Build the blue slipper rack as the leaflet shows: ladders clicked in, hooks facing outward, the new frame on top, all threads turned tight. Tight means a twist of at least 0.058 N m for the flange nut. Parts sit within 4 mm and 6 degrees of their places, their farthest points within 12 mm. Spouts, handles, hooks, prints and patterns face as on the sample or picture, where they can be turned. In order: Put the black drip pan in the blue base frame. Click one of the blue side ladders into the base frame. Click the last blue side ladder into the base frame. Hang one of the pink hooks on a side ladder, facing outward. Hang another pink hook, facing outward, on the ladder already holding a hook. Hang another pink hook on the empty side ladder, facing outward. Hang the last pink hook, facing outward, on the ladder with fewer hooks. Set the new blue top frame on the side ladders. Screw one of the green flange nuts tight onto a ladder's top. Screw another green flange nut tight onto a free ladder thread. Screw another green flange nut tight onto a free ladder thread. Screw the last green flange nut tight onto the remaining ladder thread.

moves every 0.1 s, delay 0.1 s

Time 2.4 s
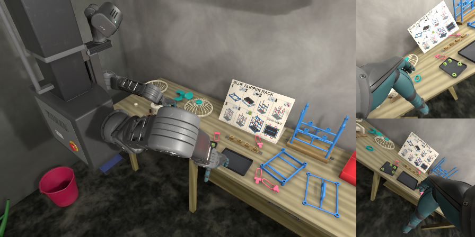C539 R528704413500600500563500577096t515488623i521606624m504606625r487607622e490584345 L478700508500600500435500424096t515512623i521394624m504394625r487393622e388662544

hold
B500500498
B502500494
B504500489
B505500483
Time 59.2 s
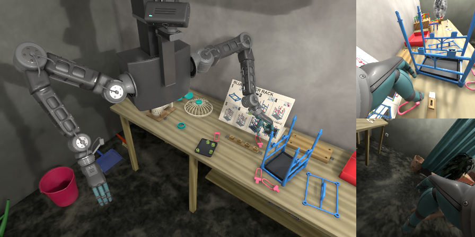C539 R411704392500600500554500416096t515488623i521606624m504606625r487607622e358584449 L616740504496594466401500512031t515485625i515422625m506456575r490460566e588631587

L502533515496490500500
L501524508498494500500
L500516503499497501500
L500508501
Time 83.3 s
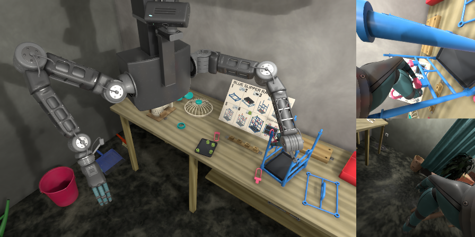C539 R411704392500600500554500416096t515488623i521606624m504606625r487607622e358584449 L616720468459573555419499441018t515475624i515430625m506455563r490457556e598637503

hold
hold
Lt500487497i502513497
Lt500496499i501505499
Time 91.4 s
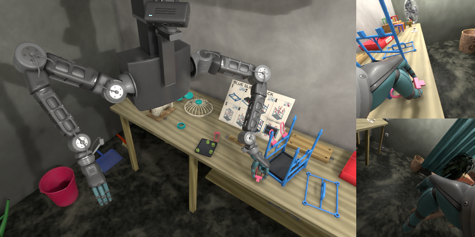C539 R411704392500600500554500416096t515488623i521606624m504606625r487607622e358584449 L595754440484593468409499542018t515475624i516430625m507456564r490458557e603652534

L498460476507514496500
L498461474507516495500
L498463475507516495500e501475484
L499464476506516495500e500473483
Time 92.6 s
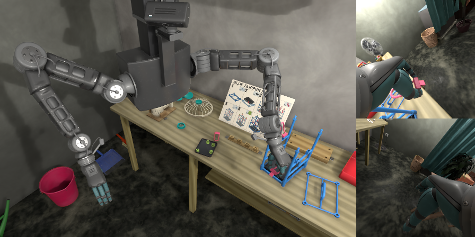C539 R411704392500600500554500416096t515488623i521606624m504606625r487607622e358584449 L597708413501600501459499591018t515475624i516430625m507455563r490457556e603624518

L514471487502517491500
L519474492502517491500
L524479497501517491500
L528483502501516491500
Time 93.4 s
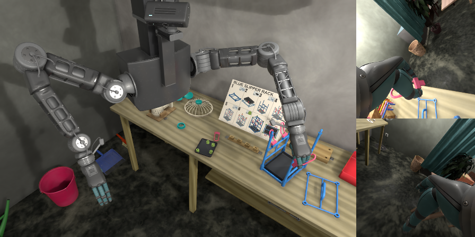C539 R411704392500600500554500416096t515488623i521606624m504606625r487607622e358584449 L618692413527596498508500600018t515475624i516430625m507455563r490457556e604621525

L530504520498517491500
L529506521497517491500
L529508523497517492500
L529509524497517492500
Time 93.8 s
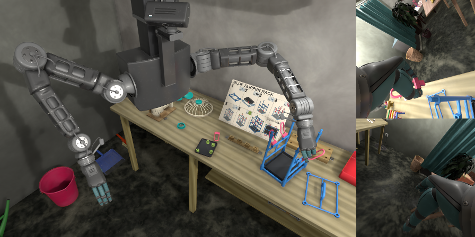C539 R411704392500600500554500416096t515488623i521606624m504606625r487607622e358584449 L631694421538592487533500594018t515475624i516430625m507455563r490457556e605627536

L529510525496517492500
L529511527496517492500
L528511530496517492500
L528512532495517493500
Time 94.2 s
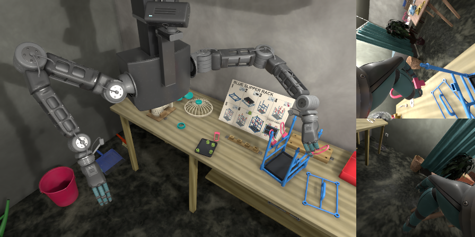C539 R411704392500600500554500416096t515488623i521606624m504606625r487607622e358584449 L644698432543586472555500583018t515475624i516430625m507455563r490457556e605634546

L526514535494517494500
L523516538494516494500e497509519
L518519536494514494500e497507516
L512522530495512495500e498508510
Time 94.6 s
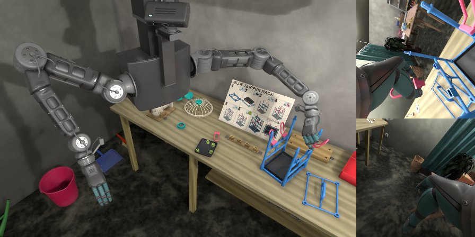C539 R411704392500600500554500416096t515488623i521606624m504606625r487607622e358584449 L654703448542578454573500568018t515475624i516430625m507455563r490457556e604639554

L506522521497510497500
L502518510498506498500
L500513502499503499500
L500507500
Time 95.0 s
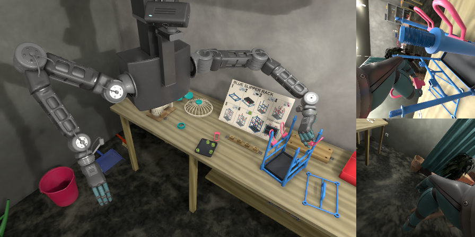C539 R411704392500600500554500416096t515488623i521606624m504606625r487607622e358584449 L656712455539574446581500559018t515475624i516430625m507455563r490457556e603642555

hold
L500501500e500505500
Le499507502
hold
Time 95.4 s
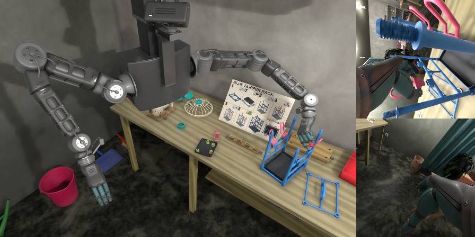C539 R411704392500600500554500416096t515488623i521606624m504606625r487607622e358584449 L656713455539574446581500558018t515475624i516430625m507455563r490457556e603644555

hold
hold
hold
L502503499499500499500
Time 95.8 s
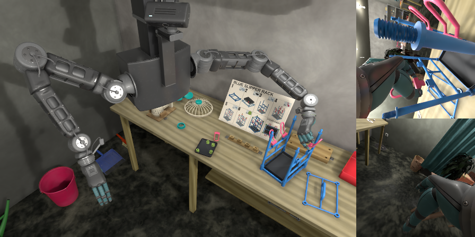C539 R411704392500600500554500416096t515488623i521606624m504606625r487607622e358584449 L656713455539574446581500558018t515475624i516430625m507455563r490457556e603644555

L503506498498500499500
L501506498
L500504499e500506498
L500503500e499506500
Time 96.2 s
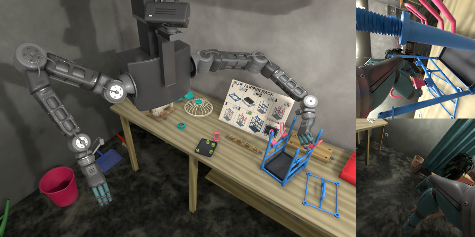C539 R411704392500600500554500416096t515488623i521606624m504606625r487607622e358584449 L656715454540573444581500558018t515475624i516430625m507455563r490457556e603646554

L500504500e499505500
L500504500t503483495r500499500e499504500
L500503500e500504499
L500503500
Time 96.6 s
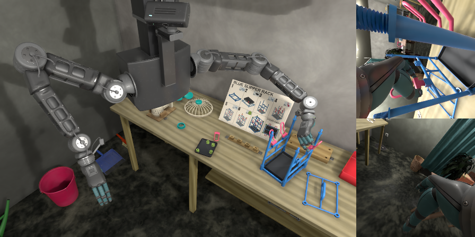C539 R411704392500600500554500416096t515488623i521606624m504606625r487607622e358584449 L657717454540573445581500558018t516475624i516430625m507455563r490457556e602648554

hold
L500500500
hold
hold
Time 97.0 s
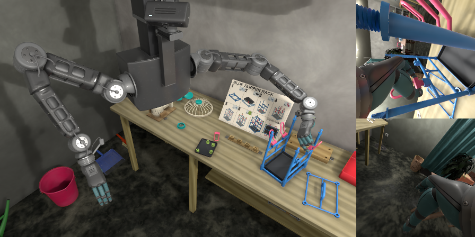C539 R411704392500600500554500416096t515488623i521606624m504606625r487607622e358584449 L657717454540573445581500558018t517475624i516430625m507455563r490457556e602648554

L500502500
L500505500
L500506500t501484496
L500506500e499506499
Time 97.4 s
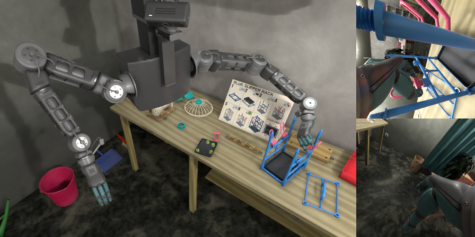C539 R411704392500600500554500416096t515488623i521606624m504606625r487607622e358584449 L657719454540573445581500558018t517475624i516430625m507455563r490457556e602649553

L500505500e498507501
L499504500e499507500
L500502500e499503500
hold
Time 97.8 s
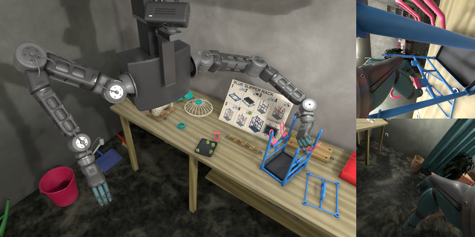C539 R411704392500600500554500416096t515488623i521606624m504606625r487607622e358584449 L657720454540573445581500558018t517475624i516430625m507455563r490457556e602651553

hold
hold
Lt500492498i500508498
Lt501500500i500501500
Lt500502500i500498500
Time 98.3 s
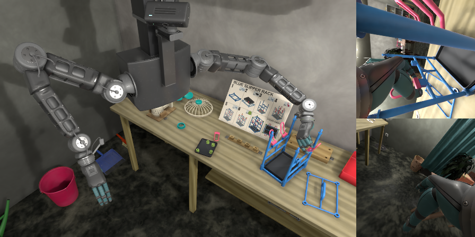C539 R411704392500600500554500416096t515488623i521606624m504606625r487607622e358584449 L657720454540573445581500558020t516476624i515429625m507455563r490457556e602651553

L500500500t501504500i501496500
Lt500508500i501493500m500501503r500501502
Lt499508500i500494500m500501506r500501505
Lt499505500i500497500m500500506r500501505
Li499499500m500500506r500501505
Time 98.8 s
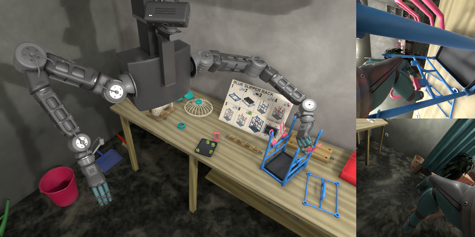C539 R411704392500600500554500416096t515488623i521606624m504606625r487607622e358584449 L657721454540573445581500558030t516484624i516422625m507456567r490458559e602651553

Lt499500500m500500505r500501504
Lm500500504r500502504
L498497502e499502505
L496494505
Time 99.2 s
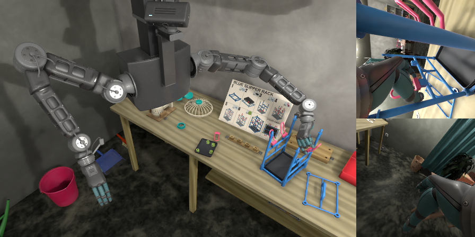C539 R411704392500600500554500416096t515488623i521606624m504606625r487607622e358584449 L656720454540573445581500558031t515485624i515421625m507456573r490460565e602652554

L494489509m500500501r500500501
L491481512501501501500
L486473516503503503500
L479467518506504504500
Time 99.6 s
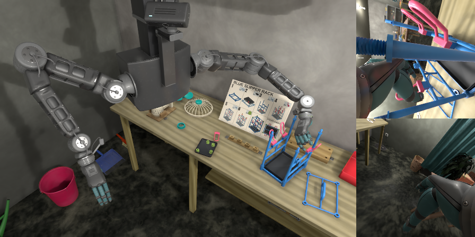C539 R411704392500600500554500416096t515488623i521606624m504606625r487607622e358584449 L653714459539574445582500558031t515485624i515421625m507456574r490460566e601646562

L474464520508506504500
L470465521509507505500
L467470522509508506500
L464476523510508506500
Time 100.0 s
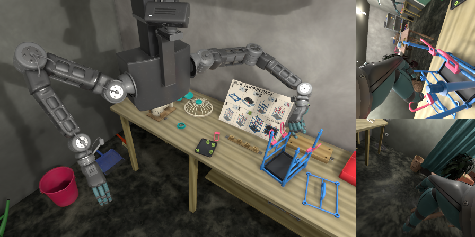C539 R411704392500600500554500416096t515488623i521606624m504606625r487607622e358584449 L640699467529582451587500550031t515485624i515421625m507456574r490460566e598637571

L463484525511508506500
L462493527512509506500
L463503528512509505500
L465510528512509505500
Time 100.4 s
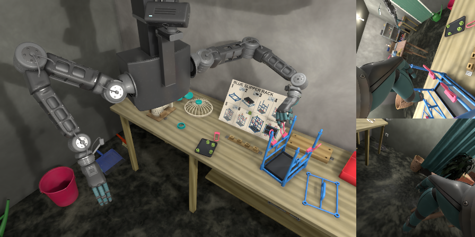C539 R411704392500600500554500416096t515488623i521606624m504606625r487607622e358584449 L623694478516591462592500539031t515485624i515421625m507456574r490460566e594631578

L467516527513509505500
L468521526514509504500
L469523525514509504500
L470525525513510503500
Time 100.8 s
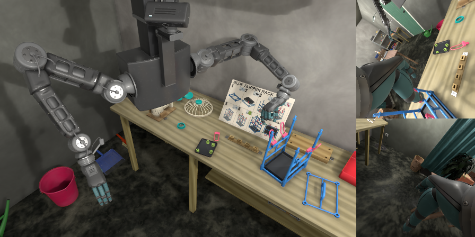C539 R411704392500600500554500416096t515488623i521606624m504606625r487607622e358584449 L608702490506598479596500526031t515485624i515421625m507456574r490460566e593630580

L471525525513510502500
L472527525514509502500
L472527524514509502500
L471527523513509501500
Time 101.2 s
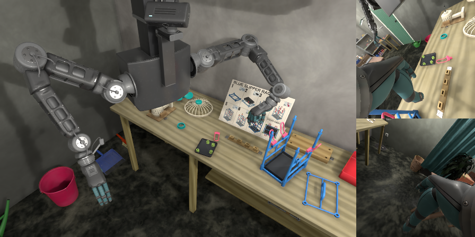C539 R411704392500600500554500416096t515488623i521606624m504606625r487607622e358584449 L595714502500600499599500512031t515485624i515421625m507456574r490460566e594632578

L471528525513509500500
L470528525513509500500
L469527525513508500500
L468527526513508499500
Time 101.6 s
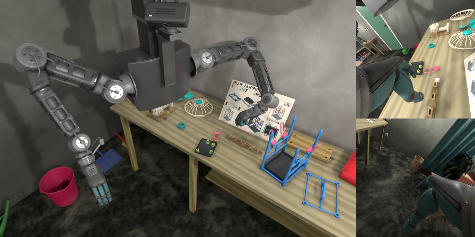C539 R411704392500600500554500416096t515488623i521606624m504606625r487607622e358584449 L581726512500598518600500499031t515485624i515421625m507456574r490460566e596636576

L468526527512508499500
L466525527512508499500
L465525527511508498500
L465526526510507498500
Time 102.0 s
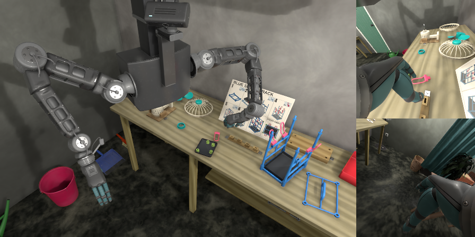C539 R411704392500600500554500416096t515488623i521606624m504606625r487607622e358584449 L566737524505593536599500487031t515485624i515421625m507456574r490460566e597644572

L469527524509506498500e501522487
L475526519507505498500e501520487
L484522512505504499500
L492518506503502499500
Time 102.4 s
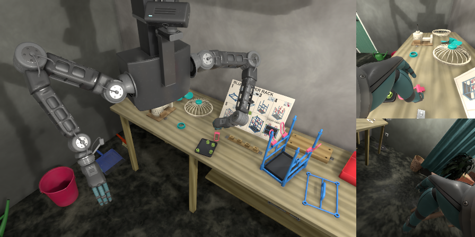C539 R411704392500600500554500416096t515488623i521606624m504606625r487607622e358584449 L554748534511588546598500478031t515485624i515421625m507456574r490460566e597653567

L498512502
L500505500500500500500
L500502500
L500501500
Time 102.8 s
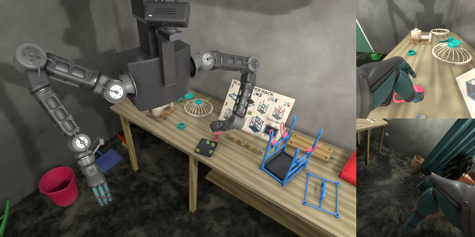C539 R411704392500600500554500416096t515488623i521606624m504606625r487607622e358584449 L553752535512587548597500477031t515485624i515421625m507456574r490460566e597656565

hold
hold
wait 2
L500503500t500497500i500503500
L500507499t501491499i501508499m500500498r500500498
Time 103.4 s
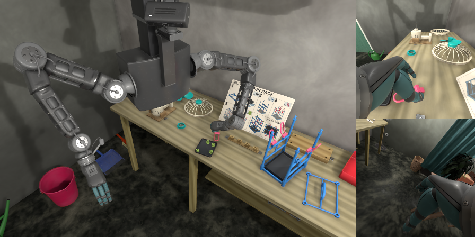C539 R411704392500600500554500416096t515488623i521606624m504606625r487607622e358584449 L553753535512587548597500477030t515484624i515422625m507456574r490460566e597656565

L500513499t500496500i500503500m499500500r500500499
L500516500t500501500i500499500r500500501
L500515500m500500501r500500501
L500513500
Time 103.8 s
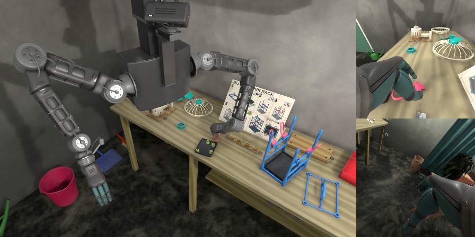C539 R411704392500600500554500416096t515488623i521606624m504606625r487607622e358584449 L553759534511587548597500477026t515482624i515424625m506456574r490460566e597660563

L500509500
L500505500
L500502500
L500501500
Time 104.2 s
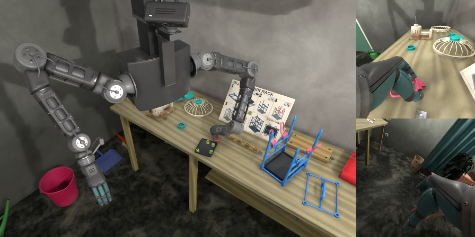C539 R411704392500600500554500416096t515488623i521606624m504606625r487607622e358584449 L553762534512587548597500477028t515482624i515424625m506456574r490460566e596662562

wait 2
Lt500495500i500504500
hold
Lt500495500i500504500
Lt500497500i500504500
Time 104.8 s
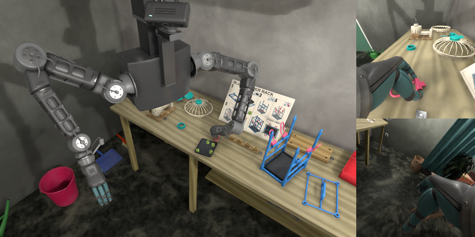C539 R411704392500600500554500416096t515488623i521606624m504606625r487607622e358584449 L553762534512587548597500477022t515478624i515427625m506456574r490460566e596662562

Lt500497500
Lt500501500i500499500
Lt500494499i500505499m500500499r500500499
Lt501487497i502512497m500500497r500500497
Lt501484496i502516496
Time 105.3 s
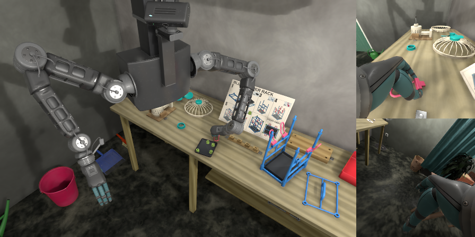C539 R411704392500600500554500416096t515488623i521606624m504606625r487607622e358584449 L553762534512587548597500477018t515476624i515429625m506456573r490460565e596662562

Lm500500497r500500497
Lt501485497i501516497m500500497r500500497
Lm500500497
Lm500500497r500500497
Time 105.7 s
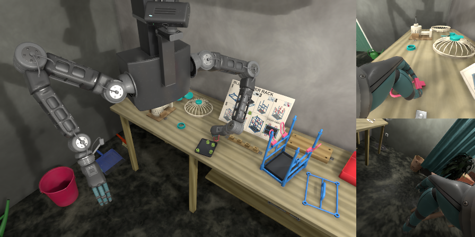C539 R411704392500600500554500416096t515488623i521606624m504606625r487607622e358584449 L553762534512587548597500477018t515476624i515430625m506456569r490460561e596662562

L500499500t501484496m500500497
L500495500m500500497r500499497
L501488499
L505479496498498501500m500500497r500499498
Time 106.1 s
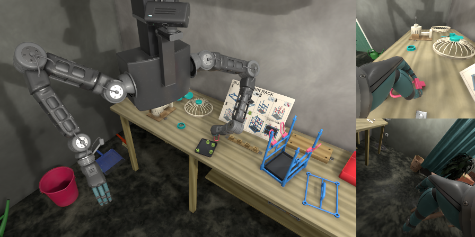C539 R411704392500600500554500416096t515488623i521606624m504606625r487607622e358584449 L553759534512587548597500477018t515476624i515430625m506456565r490459558e596660563

L511472490496497501500
L520467483494495501500
L526465477493494502500m500499499r500499499
L530465474491493502500
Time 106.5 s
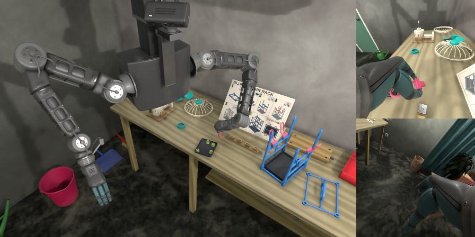C539 R411704392500600500554500416096t515488623i521606624m504606625r487607622e358584449 L561746527507591541599500483018t515476624i515430625m506456563r490458556e597649569

L532467472490492502500
L533468473490491502500
L533468473489491501500
L533468474489491501500
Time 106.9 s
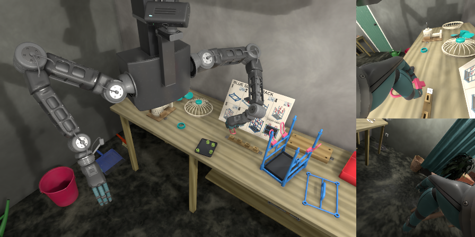C539 R411704392500600500554500416096t515488623i521606624m504606625r487607622e358584449 L575731515501597526600500496018t515476624i515430625m506455563r490458556e597639574

L534469475488491500500
L534469476488491500500
L533469477488491500500
L534469478487491499500
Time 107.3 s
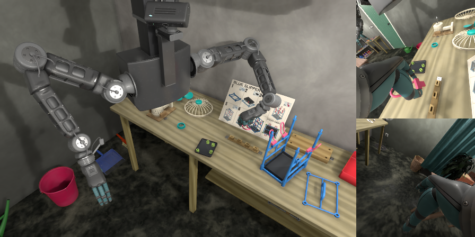C539 R411704392500600500554500416096t515488623i521606624m504606625r487607622e358584449 L590718505499600508600500510018t515476624i515430625m506455563r490458556e595633577

L534469479487490498500
L533470478487490498500
L533472476488490498500
L533475473488490497500
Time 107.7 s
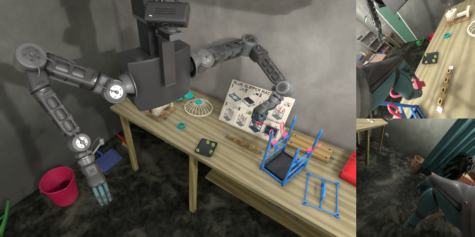C539 R411704392500600500554500416096t515488623i521606624m504606625r487607622e358584449 L605705495503599490597500525018t515476624i515430625m506455563r490458556e594630579

L533478470487491496500
L531483466488491496500
L529489462488491496500
L526495457488491496500
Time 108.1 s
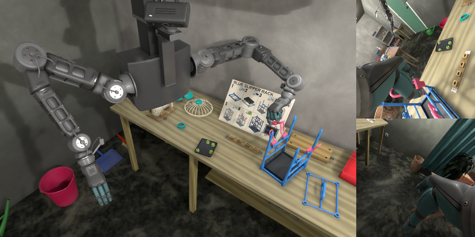C539 R411704392500600500554500416096t515488623i521606624m504606625r487607622e358584449 L620697480511596473593500538018t515476624i515430625m506455563r490458556e596634575

L522502455489491495500
L519508453490491494500
L517512452490491495500e508515475
L515517452491492495500
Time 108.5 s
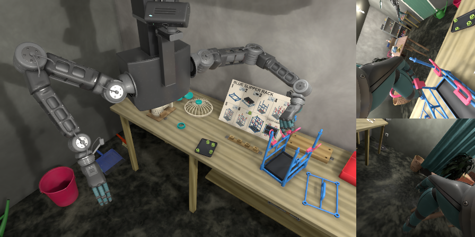C539 R411704392500600500554500416096t515488623i521606624m504606625r487607622e358584449 L630699460522589461587500550018t515476624i515430625m506455563r490458556e600641565

L513520453492493494500
L509525461493494495500
L506525470494495496500
L504522483496497497500
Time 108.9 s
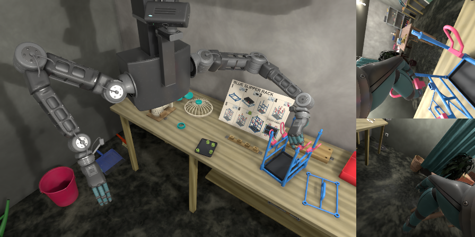C539 R411704392500600500554500416096t515488623i521606624m504606625r487607622e358584449 L636708443532583455582500558018t515476624i515430625m506455563r490458556e602649554

L502517492
L500510498499499499500
hold
L500501500
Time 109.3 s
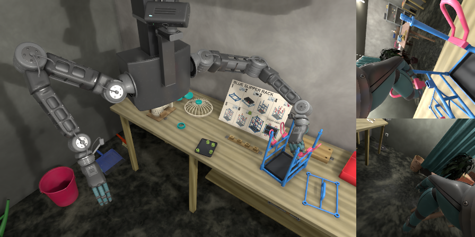C539 R411704392500600500554500416096t515488623i521606624m504606625r487607622e358584449 L636712440534582454581500559018t515476624i515430625m506455563r490458556e602651552

L500502500
hold
hold
hold
L501503501499500499500
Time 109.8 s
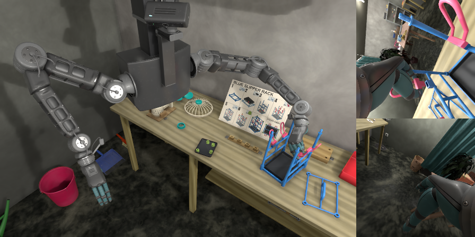C539 R411704392500600500554500416096t515488623i521606624m504606625r487607622e358584449 L636713440534582454581500559018t515476624i515430625m506455563r490458556e602651552

L501505502498501499500t500485496i503516496r500499500
L500505502
L500504501
L500504500
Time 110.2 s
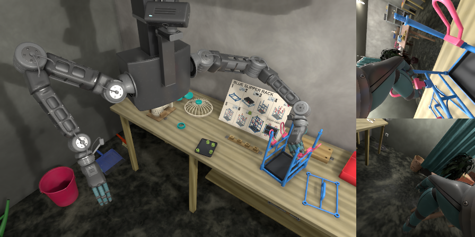C539 R411704392500600500554500416096t515488623i521606624m504606625r487607622e358584449 L637715441535580452581500559018t514475624i516430625m506455563r490457556e602652553

L500504500
L500504500
L500504500
hold
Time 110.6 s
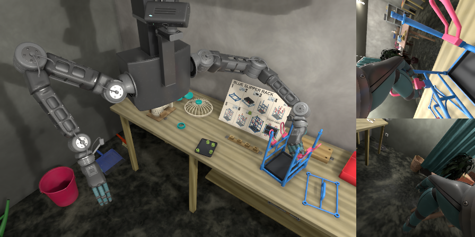C539 R411704392500600500554500416096t515488623i521606624m504606625r487607622e358584449 L637717441535581452581500559018t514475624i516430625m506455563r490457556e602653552

L500500500t503485497
hold
hold
L500502500
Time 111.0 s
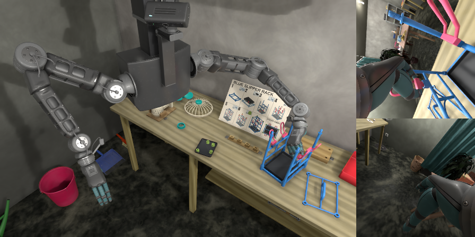C539 R411704392500600500554500416096t515488623i521606624m504606625r487607622e358584449 L637717441535580452581500559018t515476624i516430625m506455563r490457556e602653552

L500505500
L500506500
L500506500
L500505500
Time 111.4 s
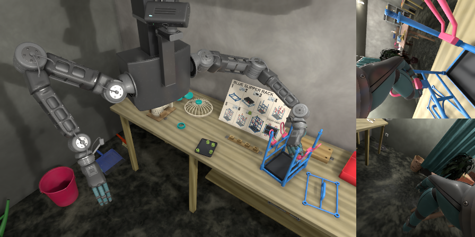C539 R411704392500600500554500416096t515488623i521606624m504606625r487607622e358584449 L637719441535580452581500559018t515476624i516430625m506455563r490457556e602654552

L500504500
L500503501
hold
hold
